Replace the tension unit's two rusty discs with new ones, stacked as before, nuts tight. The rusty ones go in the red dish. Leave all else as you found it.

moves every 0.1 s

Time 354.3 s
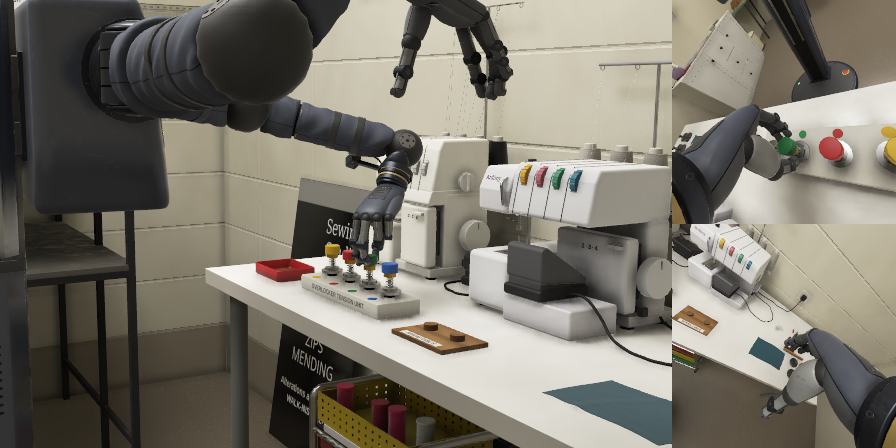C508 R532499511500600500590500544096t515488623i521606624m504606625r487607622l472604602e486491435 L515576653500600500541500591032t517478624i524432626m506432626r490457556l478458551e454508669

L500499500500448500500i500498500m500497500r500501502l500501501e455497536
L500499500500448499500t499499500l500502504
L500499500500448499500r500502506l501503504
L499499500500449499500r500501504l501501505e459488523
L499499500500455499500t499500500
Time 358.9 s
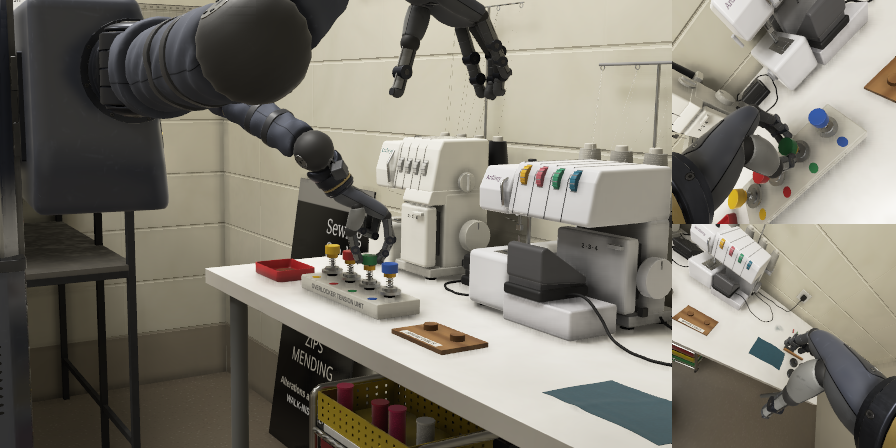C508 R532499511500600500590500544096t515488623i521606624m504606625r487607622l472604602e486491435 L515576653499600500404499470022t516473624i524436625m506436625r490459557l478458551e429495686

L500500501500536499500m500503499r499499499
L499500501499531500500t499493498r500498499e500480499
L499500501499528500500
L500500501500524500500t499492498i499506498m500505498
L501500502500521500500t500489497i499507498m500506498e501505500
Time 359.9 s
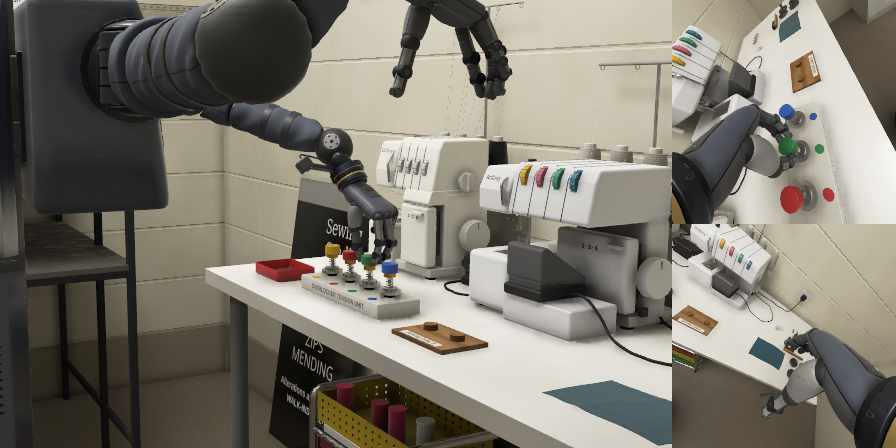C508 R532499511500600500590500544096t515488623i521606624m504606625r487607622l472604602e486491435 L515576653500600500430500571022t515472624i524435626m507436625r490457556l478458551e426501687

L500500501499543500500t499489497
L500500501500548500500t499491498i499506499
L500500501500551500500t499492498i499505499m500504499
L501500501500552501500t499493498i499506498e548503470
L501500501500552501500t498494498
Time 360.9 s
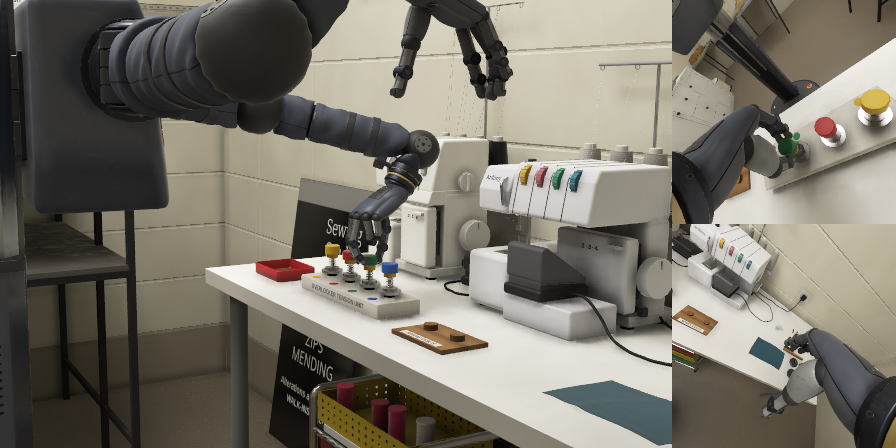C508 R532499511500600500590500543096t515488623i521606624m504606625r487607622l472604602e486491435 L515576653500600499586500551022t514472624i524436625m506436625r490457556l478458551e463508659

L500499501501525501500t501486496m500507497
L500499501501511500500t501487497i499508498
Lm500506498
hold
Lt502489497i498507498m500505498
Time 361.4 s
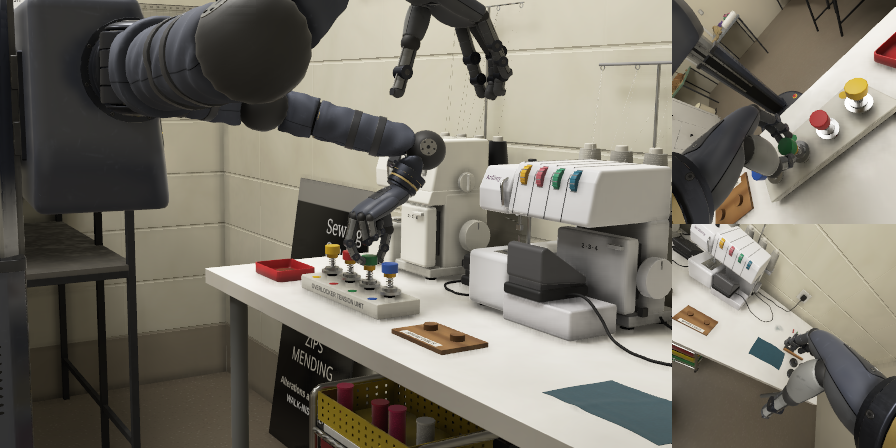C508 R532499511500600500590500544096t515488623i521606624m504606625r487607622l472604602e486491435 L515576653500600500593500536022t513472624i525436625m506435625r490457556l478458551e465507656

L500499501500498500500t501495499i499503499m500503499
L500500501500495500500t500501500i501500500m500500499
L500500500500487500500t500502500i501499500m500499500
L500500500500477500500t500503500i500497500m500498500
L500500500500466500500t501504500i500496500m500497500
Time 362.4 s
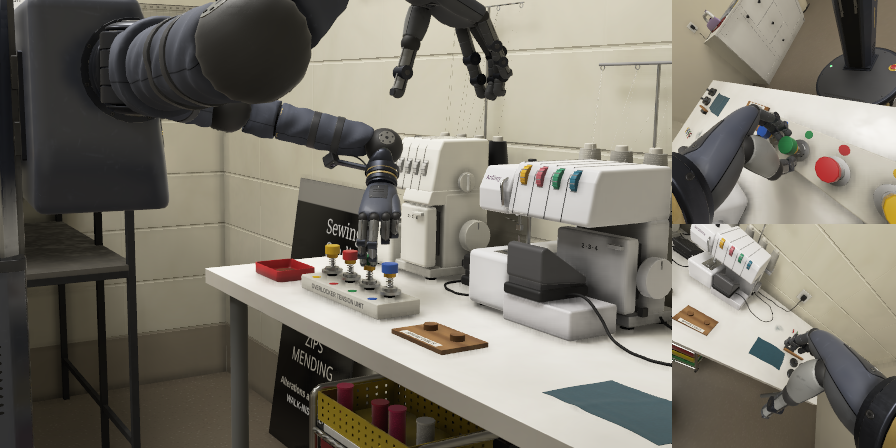C508 R532499511500600500590500544096t515488623i521606624m504606625r487607622l472604602e486491435 L515576653500600501511499599032t513477624i525430626m506430625r490457556l478458551e446508675

L499499500499449499500r500501503l501503504
L500500499500448499500r500502506l500501504e456490525
L500500499500452499500l500500502
L500499499499459499500r500500504l500500502e477482512
L500500499500464499500r500500502
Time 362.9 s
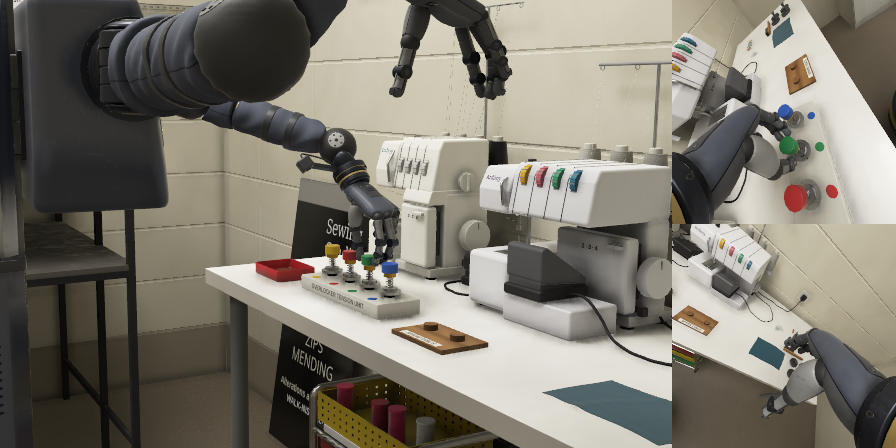C508 R532499511500600500590500543096t515488623i521606624m504606625r487607622l472604602e486491435 L515575654500600500425500566033t514477624i524429626m506429625r490459564l478460556e427503686

L500500499500467500500r500500502l500500502e492474505
L499500499499471500500r500500502
L499499500499474500500r500500502l500500502e498488502
L499499499500474500500
L499501500500472500500l501501501
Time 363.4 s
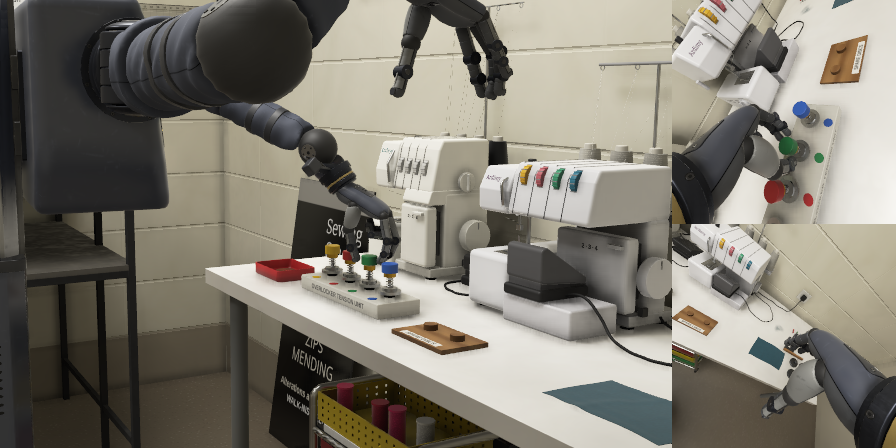C508 R532499511500600500590500544096t515488623i521606624m504606625r487607622l472604602e486491435 L515576653500600500402500520033t514477624i524429626m506429625r490460566l478460559e424494688

L501500500500470500500l501501501
L501500500500468500500
L501499500500463500500
L501499501500455500500
L501499500501450499500
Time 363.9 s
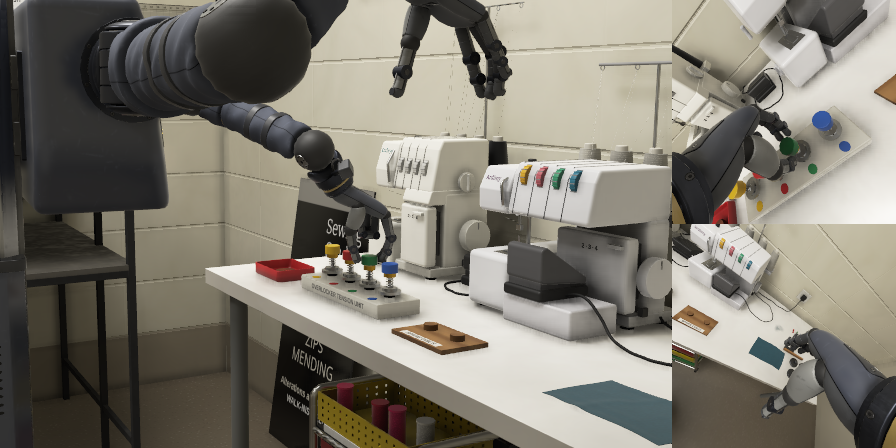C508 R532499511500600500590500543096t515488623i521606624m504606625r487607622l472604602e486491435 L515575653499600499408499460033t514477624i524429626m506429625r490460566l479461560e428501686

L501500499501448500500e536512482
L501500500500448500500
L500500500500448501500e537511476
L499501500500448501500t501500500
L500501499500448501500e533513472
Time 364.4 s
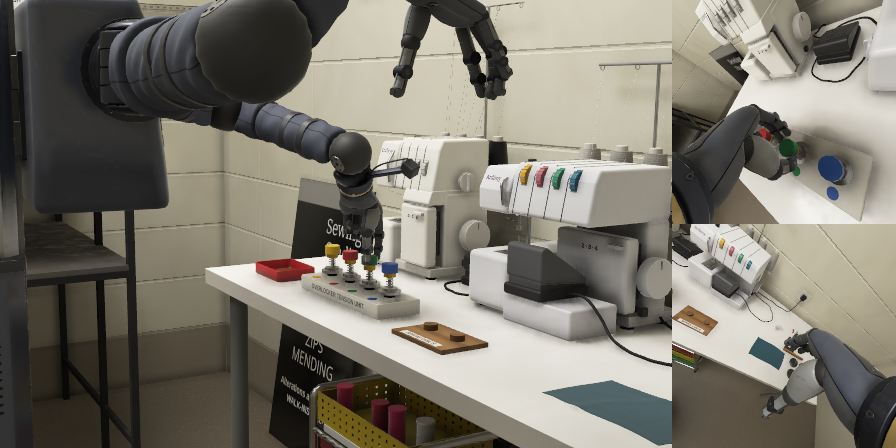C508 R532499511500600500590500544096t515488623i521606624m504606625r487607622l472604602e486491435 L515575653501600500489500401033t515477624i524429626m506429625r490460566l479461560e446508675

L500501499500453501500
L500500499500462501500e522499480
L499500500500474501500e516490487
L500499500500488500500
L499500500500497500500
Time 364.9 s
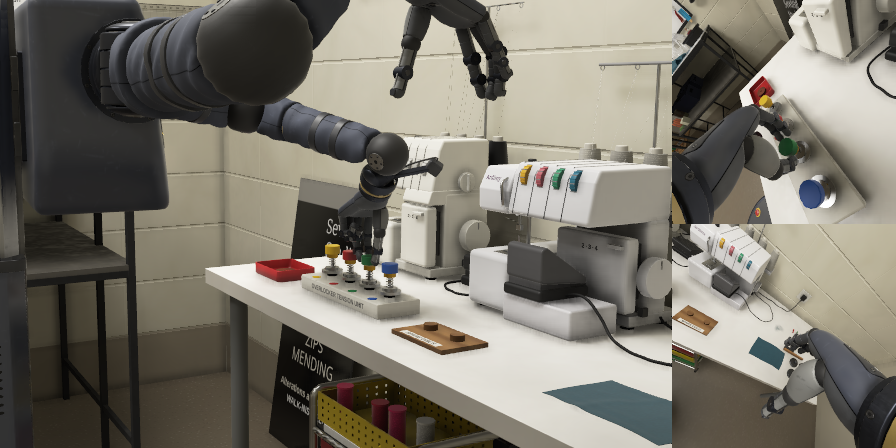C508 R532499511500600500590500544096t515488623i521606624m504606625r487607622l472604602e486491435 L515575653500600500538500408033t515477624i524429626m506429625r490460566l479461560e456508666

hold
hold
Lt500496500i500506500m500505500
hold
Lm500505500
Lt500497499i499502499m500502499
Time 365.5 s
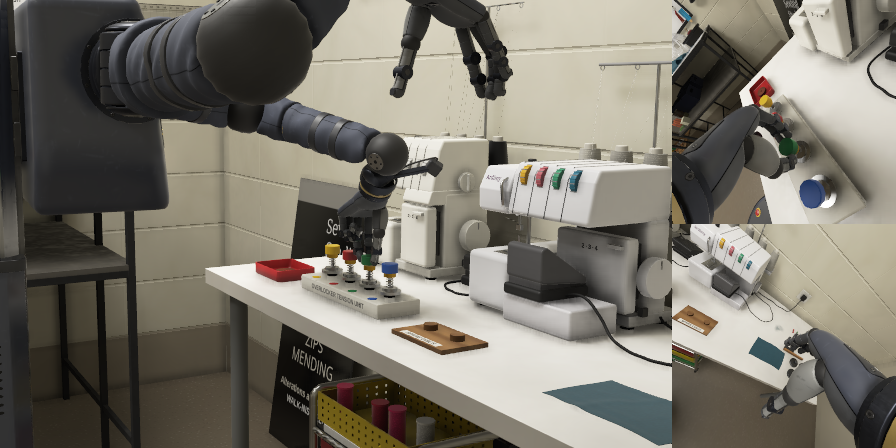C508 R532499511500600500590500544096t515488623i521606624m504606625r487607622l472604602e486491435 L515575653500600500538500408025t515474624i524435625m506435625r490460566l479461560e456508666

Lt501485496i499507498m500506497r500500498l500500498
Lt502474491i498513496m500511495r500500497
L500499500500507500500t503469489i498515495m500513494l501500497
L500499501500519500500i498516495m499514495r500500497
L500499501500533500500t503472490i498515495m499513495r500500497l501499497
L500499501500544500500t503476492i498513496m500511496r500500497e478486522
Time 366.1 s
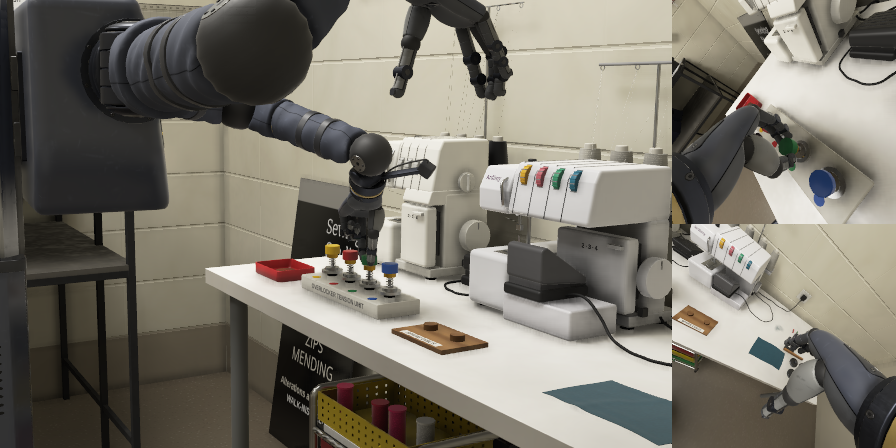C508 R532499511500600500590500544096t515488623i521606624m504606625r487607622l472604602e486491435 L515576653500600500512500401021t515472624i524436625m505437625r490460562l479461556e453507670

L500499501500550500500t502481494i498509497m500507497r500500497l500500498
L500499501500551500500t502486496i499507498m500504498r500500497l500500498e468484526
L500499501500552499500t501490498i499505499m500503499l500500498
L500499500500552499500t500493498i500504499m500501499r500499497l500499498e463486523
L500499500500552500500t500494498i499503499
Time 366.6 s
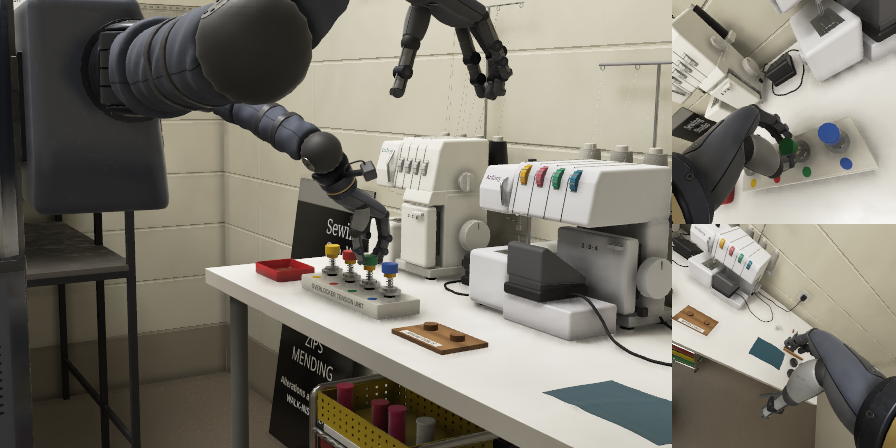C508 R532499511500600500590500544096t515488623i521606624m504606625r487607622l472604602e486491435 L515576653500600501420500440023t516473624i524435625m506436625r491459557l479460552e436499683

L500500500499552500500t500494499r499499499l500499499
L500500500499547500500t500489498i499506499m500504499r499498500l500499500e477487511
L500499500499538500500t500483495i499510497m500507497e491479503
L500500500499532500500t501479493i499513496m500510496
L500500500499529500500t501482494i499512496m500509496r500499499l500500499
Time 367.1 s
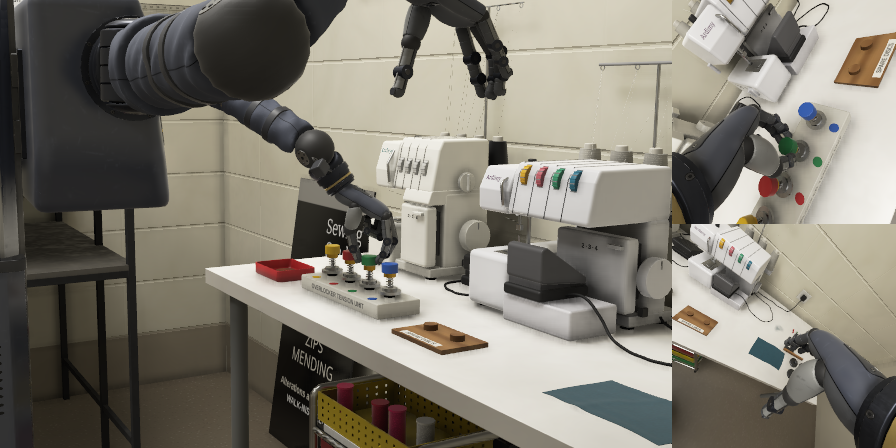C508 R532499511500600500590500543096t515488623i521606624m504606625r487607622l472604602e485491435 L515576653499600500401499511021t515472624i524436625m506436624r490457557l478459552e427491687

L500499500500526499500t501484495i498510497m500507498
L501499500500523499500t501485496i498509497e502499499
L500499500500522500500t501485496m500506498e494515503
L500499500500522500500t501485496i499508498m500505498e493527504
L500499500500525500500t500487496i499507498m500504498e494533502
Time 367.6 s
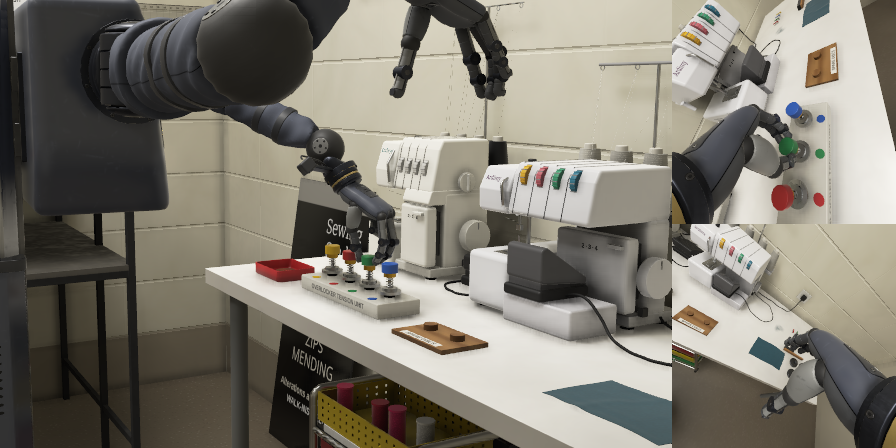C508 R532499511500600500590500544096t515488623i521606624m504606625r487607622l472604602e486492435 L515576653500600500414500551022t515472624i524436625m506436625r490457556l478459551e426494687

L500499500500531500500t500488497e500540498
L500499500500537500500m500504499
L500499500500543499500
L500499500500549499500t500487497i499508498m500505498
L500499500500552500500
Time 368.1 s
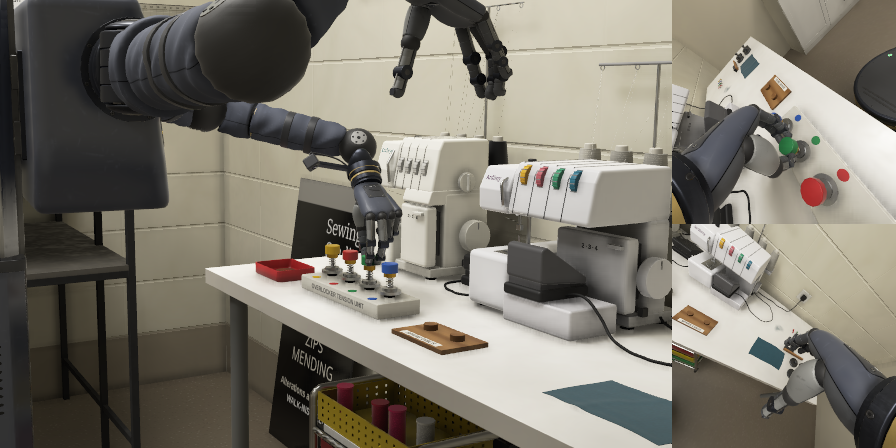C508 R532499511500600500590500543096t515488623i521606624m504606625r487607622l472604602e486491435 L515576653500600500474500597022t515472624i524435625m506436625r490457556l478459551e434509683

L500499500501553500500
L500499500501553500500t500490497l500499500
L500499500501552500500i499507498m500504498e545494464
L500499500501552500500t500491498m500504499
L500499501501553500500t500490497e537492462
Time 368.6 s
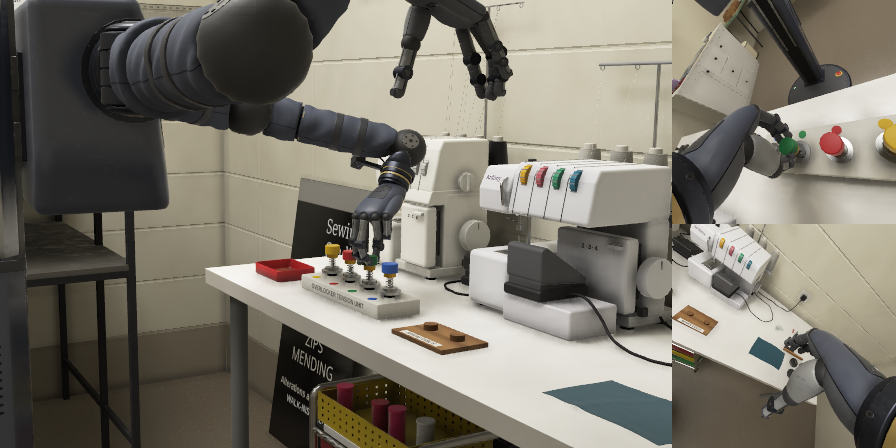C508 R532499511500600500590500544096t515488623i521606624m504606625r487607622l472604602e486491435 L515576653501600499557501582022t515473624i524435625m506436625r490457556l478458551e457509665

L500499501501548500500t500487497i499508498m500505499
L500499501502539500500m500505498
L500499501502525500500
L500499501502511500500t500488497i498507498m500504498
Lt500490497i498506498m500503498
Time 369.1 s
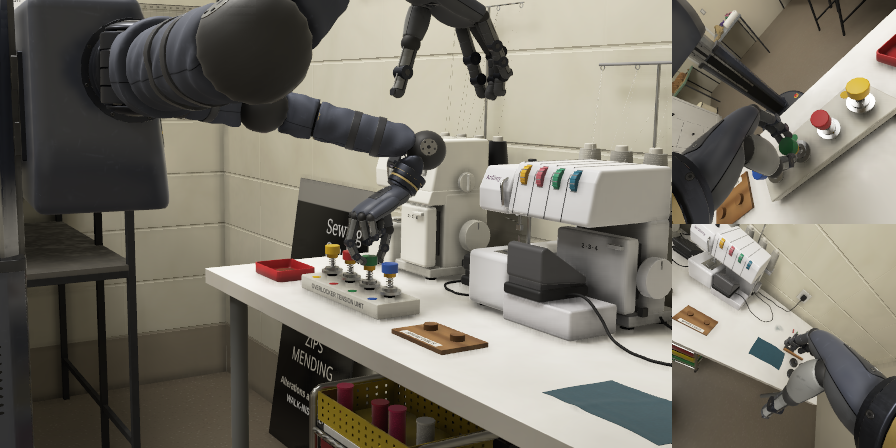C508 R532499511500600500590500544096t515488623i521606624m504606625r487607622l472604602e486491435 L515576653500600499593500537022t515472624i524435625m506436625r490457556l478458551e465508656

Lt500492498i499505499m500503499
Lt500493498m500503499
Lt501490497i499507498m500504498
Lt501489497i499508498m500505498
L499498501
Lt501487497i499508498m500506498
hold
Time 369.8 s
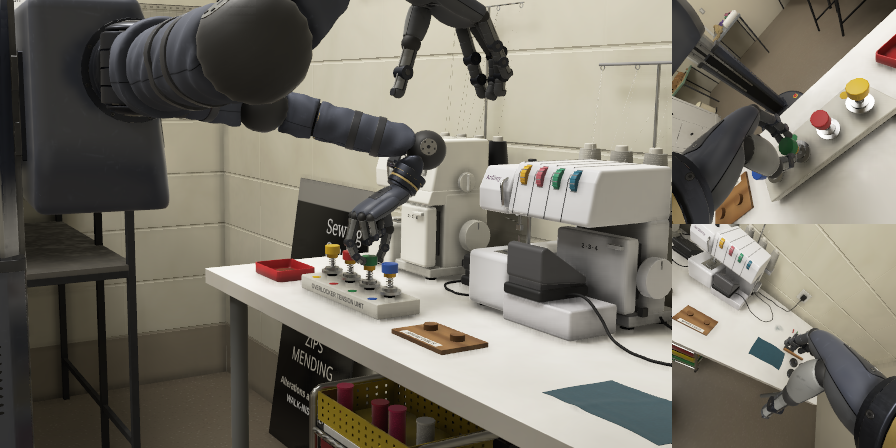C508 R532499511500600500590500543096t515488623i521606624m504606625r487607622l472604602e486491435 L515576653500600500593500537022t515472624i524435626m506436625r490457556l478458551e465507656

hold
Lt501488497m500505498
Lt501492498i499505499m500503499
L500498501500498500500t500498500i500501500m500501500
L500499501500493500500t500501500i500499500m500499500
L499499501500482500500t500502500i500498500m500498500
L499499501500471500500t500503500i500497500m500497500
L500500501500461500500t501504500i500496500m500497500e481501522
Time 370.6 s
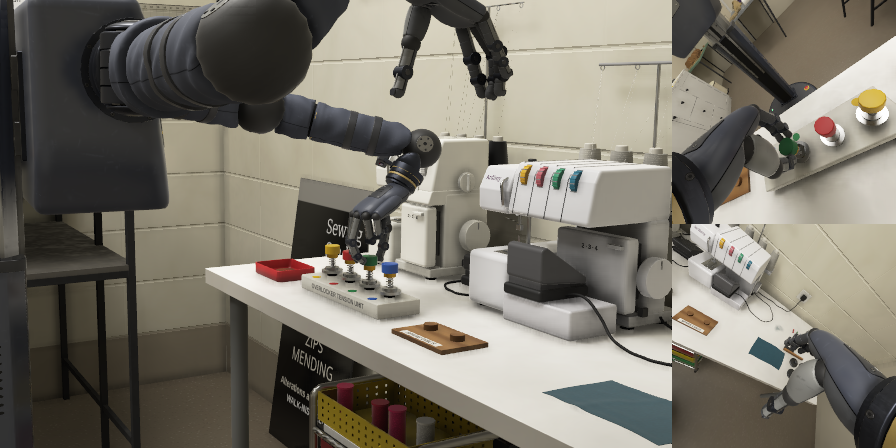C508 R532499511500600500590500544096t515488623i521606624m504606625r487607622l472604602e486491435 L515575653500600500584500554027t514475624i524433626m506433626r490457556l478458551e463508659

L500500500500453500500t501502500
L500500500500449500500i500498500m500498500r500501502l500501501
L499500500499448499500e457500539
L499500500499448499500m500499499r500503504l501503503
L499499500500448499500r500503504l501502506
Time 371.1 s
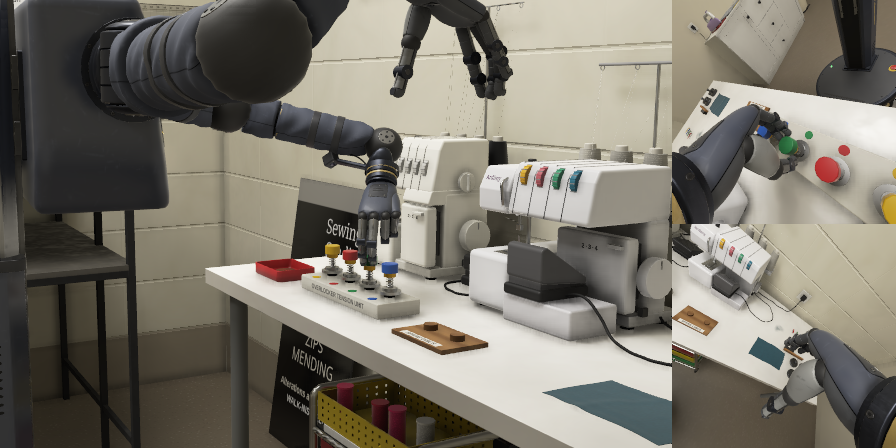C508 R532499511500600500590500544096t515488623i521606624m504606625r487607622l472604602e486491435 L515575653500600501502499600033t515477624i524429626m506429626r490458559l478459552e444509677

L499500499500449499500r500503504e456494527
L500500499499450499500i499500499r500500502
L500500499499454499500r500500502l500500502e470482516
L500500499500459499500r500500502e483473510
Re501501500 L500500499500465499500r500500502l501500502e494464505
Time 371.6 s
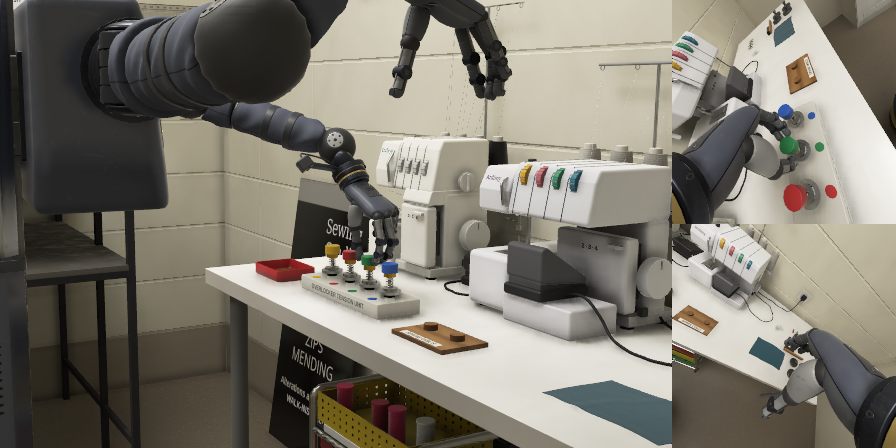C508 R532499511500600500590500544096t515488623i521606624m504606625r487607622l472604602e485491435 L515575653500600501424499565033t515477624i523429625m506429625r490461564l478461558e426501687

L499500499500472499500r500500502
L499500500500476500500r500499501e504472498
L500499500499477500500r500499501
L500500500499478500500
L499500499500476501500
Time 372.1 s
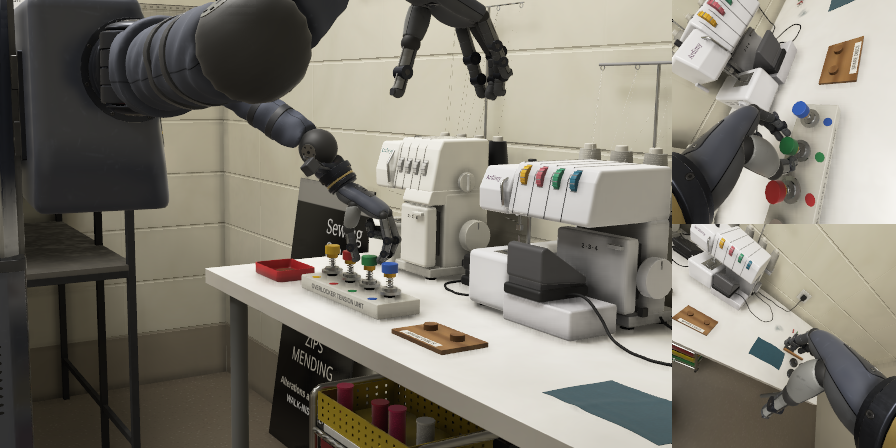C508 R532499511500600500590500544096t515488623i521606624m504606625r487607622l472604602e486491435 L515575653500600500404500528033t515477624i523429625m506429625r490460565l479461560e427488686

L500500500500472501500
L501500501500469500500
L501500501500466499500e505513499
L501499500500458499500
L501499499500451500500e527511488
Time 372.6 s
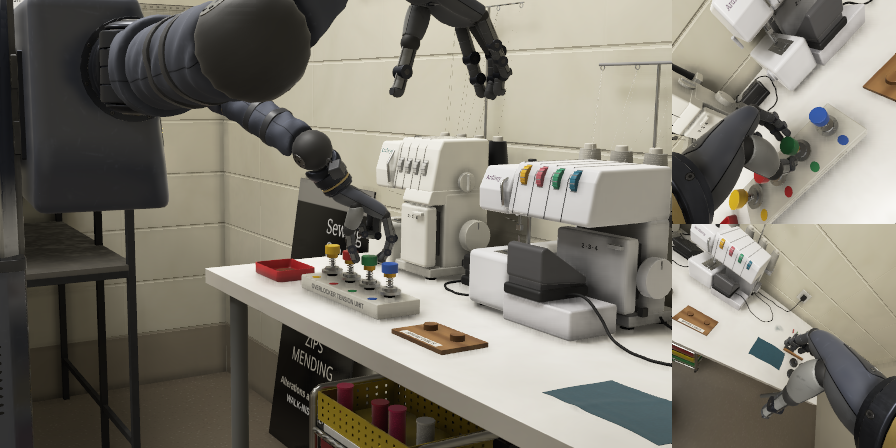C508 R532499511500600500590500544096t515488623i521606624m504606625r487607622l472604602e486491435 L515575653500600500407500464033t515477624i523429625m506429625r490460566l479461560e429494686

L501500499500449500500
L501500500501448500500e536510480
L500501500500448501500
L499501500500448501500e536511474
L499501499500448501500
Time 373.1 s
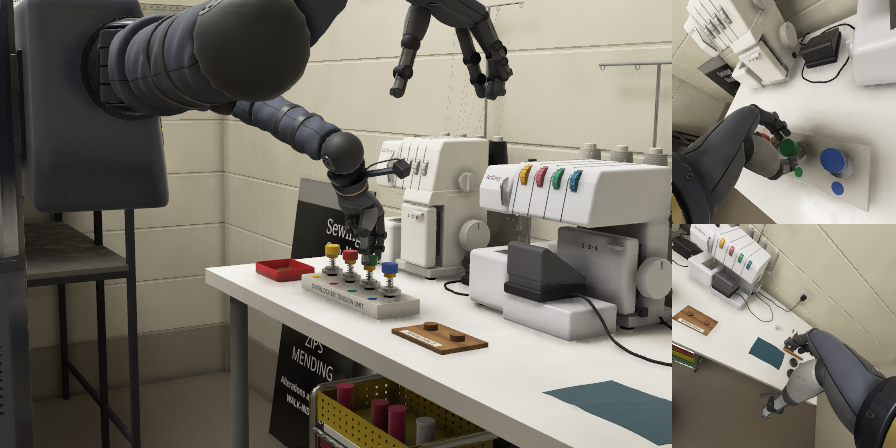C508 R532499511500600500590500543096t515488623i521606624m504606625r487607622l472604602e485491435 L515575653501600500476500403033t515477624i523429625m506429625r490460566l479461560e448501675

L500500499500452501500
L500500499500460501500
L499500500500471501500e514508485
L499500500500485501500
L500500500
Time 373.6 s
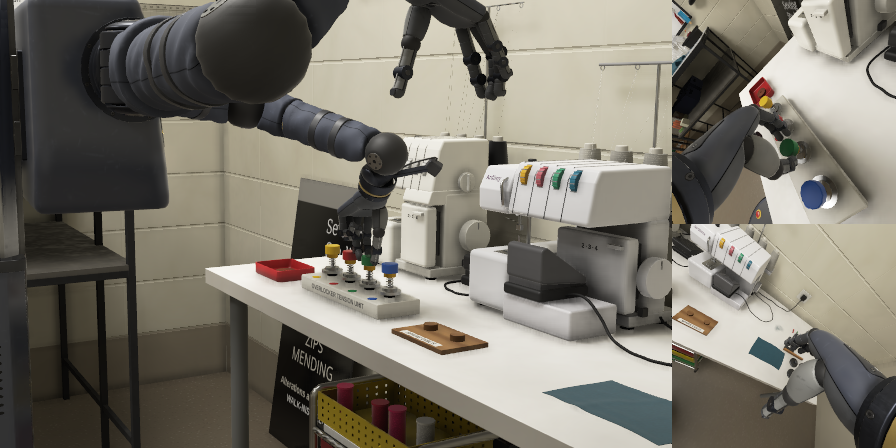C508 R532499511500600500590500544096t515488623i521606624m504606625r487607622l472604602e486491435 L515575653500600500538500408033t515477624i523429625m506429625r490460566l479461560e457506666

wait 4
L500501500
hold
hold
hold
Lt500495500i500503500m500504500
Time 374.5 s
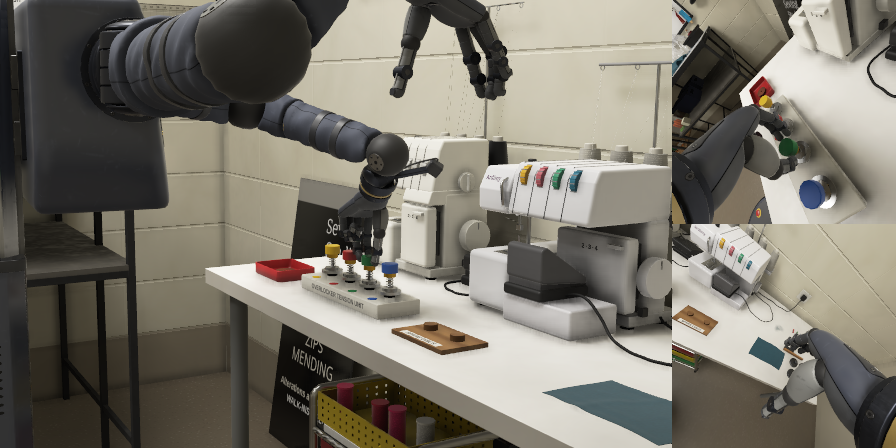C508 R532499511500600500590500544096t515488623i521606624m504606625r487607622l472604602e486491435 L515576653500600500538500408033t515477624i523429625m506429625r490460566l479461560e457506666

hold
Lt500495500i500504500m500504500
Lt500501500i500503500m500503500
Lt500495499i500501500m500501500
Lt501481494i499506498m500507497r500500498l500500498
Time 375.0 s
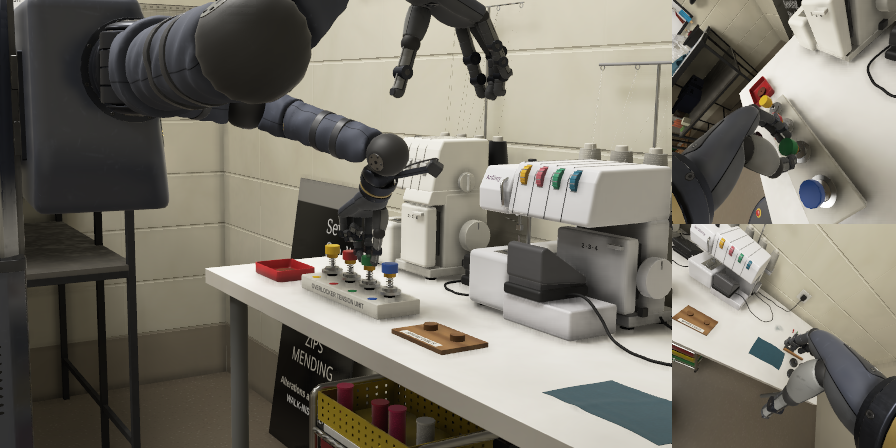C508 R532499511500600500590500544096t515488623i521606624m504606625r487607622l472604602e486491435 L515576653500600500538500408025t515474624i523434625m506434625r490460566l479461560e457506666

Lt502479494i499507498m500507497r500500497
Lt502482495i499505499r500500497l501500497
L500499501500504499500t502480494i499507498m500508497r500500497
L500499501500516499500t502478493i499509498m500509497r500500497l501500497
L500499502500530500500t503476492i499510497m499510496r500500497e487488515
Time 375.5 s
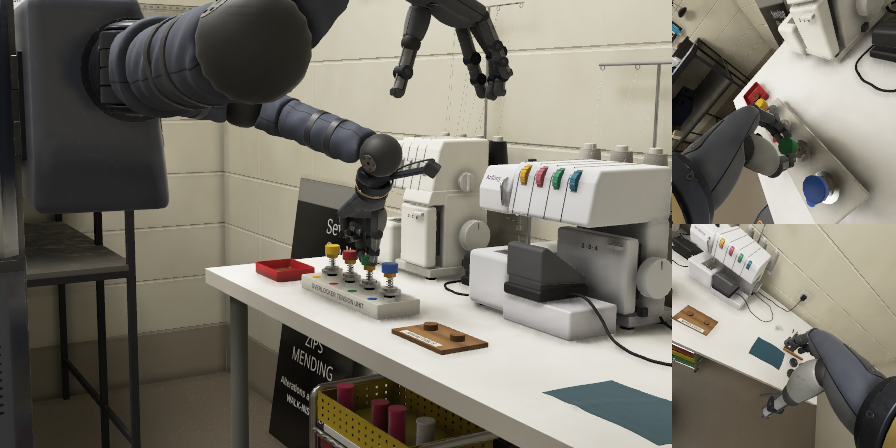C508 R532499511500600500590500543096t515488623i521606624m504606625r487607622l472604602e486491435 L515576653500600500528500404022t515471624i523435625m506435624r490460561l479461556e456506667

L500499502500542500500t503475491i499511497m499511496r500500497l500500498
L500499502500549500500t503474490r500499497l500500498
L500499501500552500500t502476491i499509497m500509496l500500498e470484525
L500499501500553499500t501478493m500507497l500499498
L501499501500553499500t501480494i499507498r499499499
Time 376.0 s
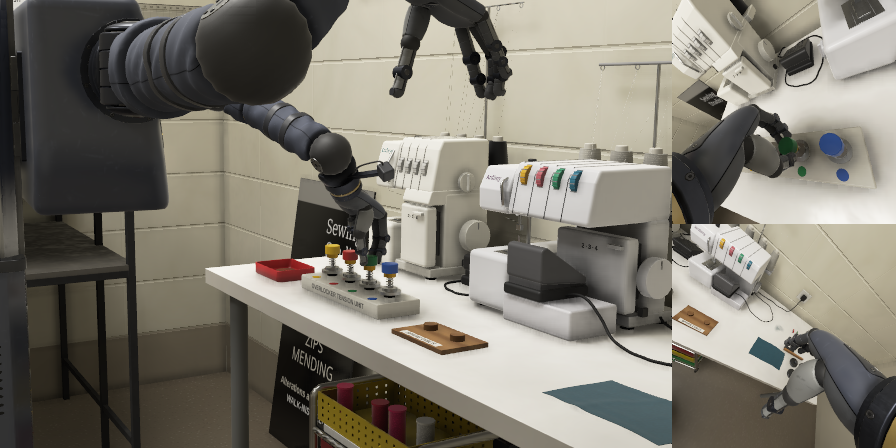C508 R532499511500600500590500544096t515488623i521606624m504606625r487607622l472604602e486491435 L515576653500600500437500423021t516471624i523435625m505436624r490459557l479460552e442498679

L501499501500553500500t500482494m500506497r499499499l500499499e463488521
L500499501500553500500t500483495i499506498m500505498l500499499
L500499501500549499500t500484495r500499499e474485511
L501499501499541499500t500483495i499507498m500506498l500499499
L501499500499534500500t500480494i499509498m500508497r500499499e497478500
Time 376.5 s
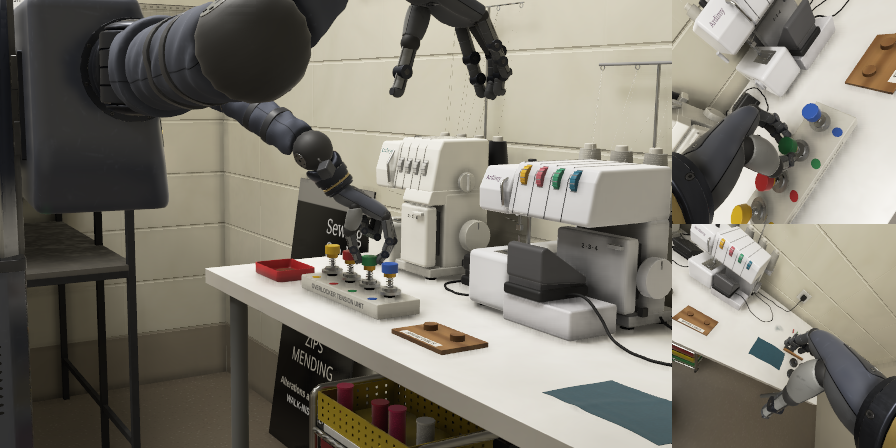C508 R532499511500600500590500543096t515488623i521606624m504606625r487607622l472604602e486491435 L514576653499600500400499498022t516471624i523434624m505435624r490458556l478458551e427492687

L500499500500530500500t500478492i499510497m500509496
L501499500500526499500t500477492i499512497m500511496
L501499500500521499500r500499500
L501499500500519499500t501478493e498508502
L501499500500519500500t501479493i499510497m500509496
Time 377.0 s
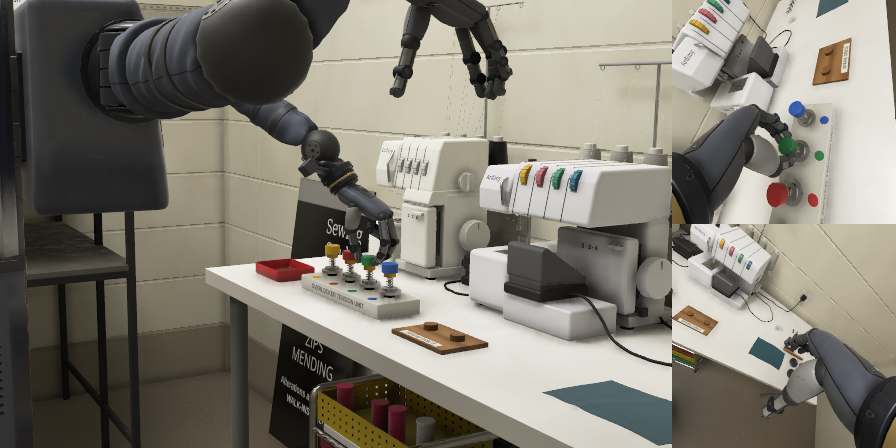C508 R532499511500600500590500544096t515488623i521606624m504606625r487607622l472604602e486491435 L515576653500600500408500539021t515471624i524435625m505436624r490457556l478458551e429486686

L501499500500520500500t500481494i499508498m500507497e491531506
Re500500500 L501499500500523500500t500483495i499507498m501506498e492536504
L501499500500530500500t500485495e496540500
L500499500500537500500t500486496i499506498m500505498
L500499500500544500500t500487496
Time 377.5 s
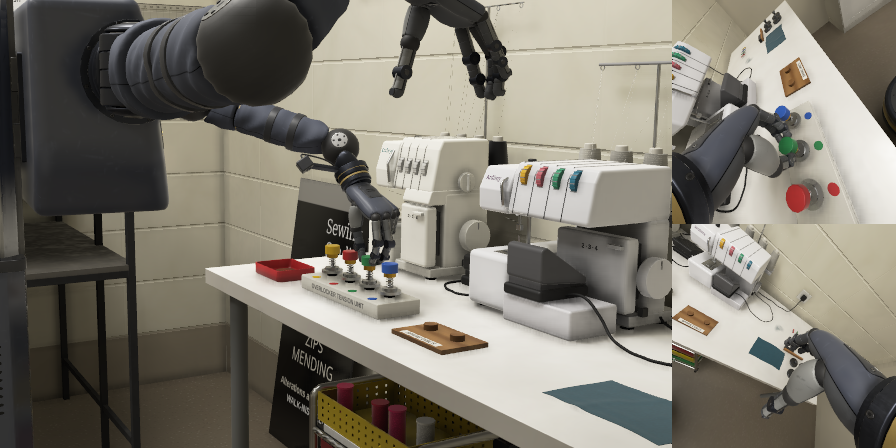C508 R532499511500600500590500544096t515488623i521606624m504606625r487607622l472604602e486492435 L515576653500600500442500581022t515471624i524434625m506435625r490457556l478458551e428503686

L500499500500550500500t500485496m500506498
L500499500500552500500t500483495i499509498m500508497
L500499499500552500500t500481494i499510498m500509497
L500499499500553501500e549501464
L499499499501553501500t500482495i498509498m500508497e546495462
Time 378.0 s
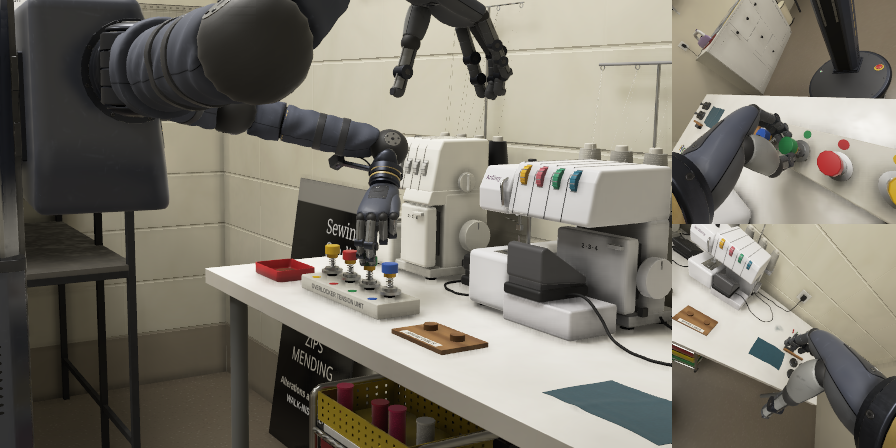C508 R532499511500600500590500543096t515488623i521606624m504606625r487607622l472604602e486491435 L515576653501600499533501594021t515471624i524435625m506435625r490457556l478458551e449509673

L499499500501553500500t500484495i498508497m500507497
L499499500501553500500t500485496i499507498m500506498e536495463
L499499500501547501500t500487496i499506498
L499499500502538501500m500505498
L499499500502524501500t500487497
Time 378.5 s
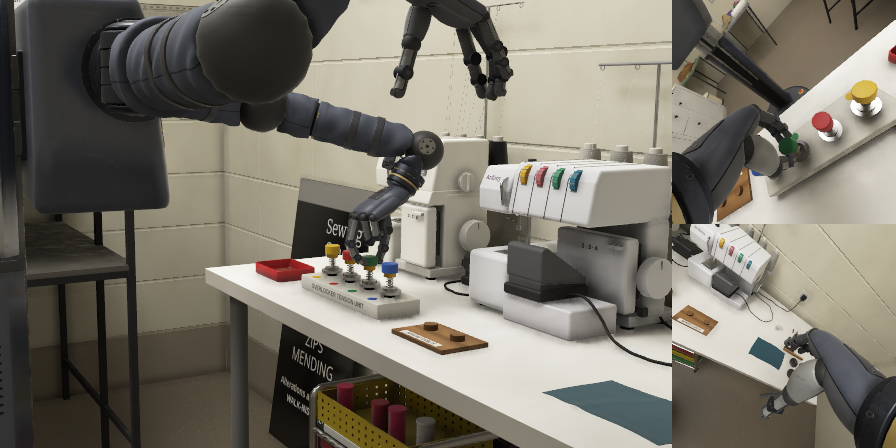C508 R532499511500600500590500544096t515488623i521606624m504606625r487607622l472604602e486491435 L515576653500600499591500541022t515472624i523435625m506435625r490457556l478458551e465507657

hold
Lt500484496m500506498
Lt500485496
Lt500487496m500505498
L499499501500499500500t500494498i500503499m500502499
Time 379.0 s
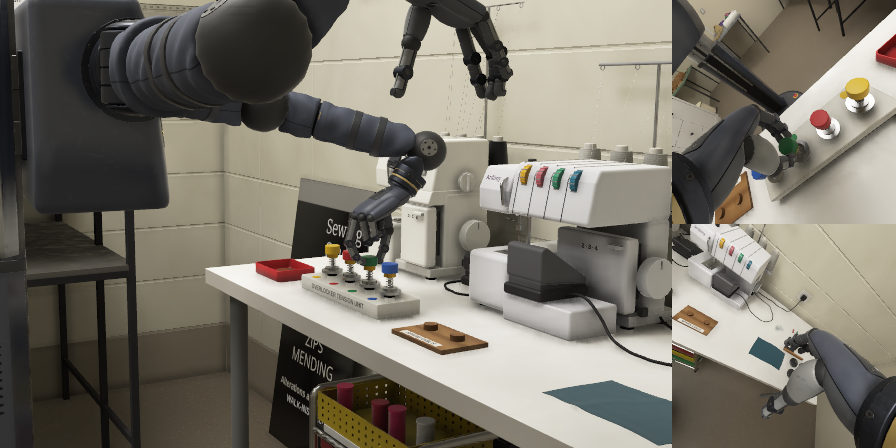C508 R532499511500600500590500544096t515488623i521606624m504606625r487607622l472604602e486491435 L515576653500600500593500537022t515472624i523435625m506435625r490457556l478458551e466507656

L499499501500496500500t500501500i500499500m500499500
L499499501500486500500t500502500i500498500m500498500
L499499500500476500500t500503500i500497500m500497500
L500500500500465500500t500503500i500496500m500497500e486501518
L500500501500455500500i500498500
